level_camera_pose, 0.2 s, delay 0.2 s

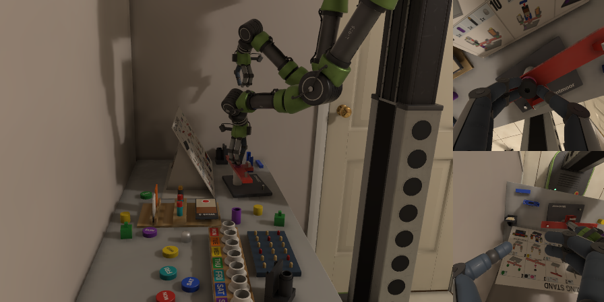R 71 212 1695, 0 100 0, 34 0 -94, 46, tips 0 -32 130, 12 31 131, -12 31 131. L 55 463 1467, -4 100 -7, 45 8 89, 22, tips 0 20 145, 12 -19 146, -12 -19 146. Base. Camera 578, 1 28 96, 100 -2 0
R518553674500600500534500406046t500500500i500500500m500500500 L514616617496600493545508589022t500500500i500500500m500500500 B500500500

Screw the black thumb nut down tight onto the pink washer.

R518553674501600500534500406046 L514616616492600499600508505007t500478491i500515495m500516494
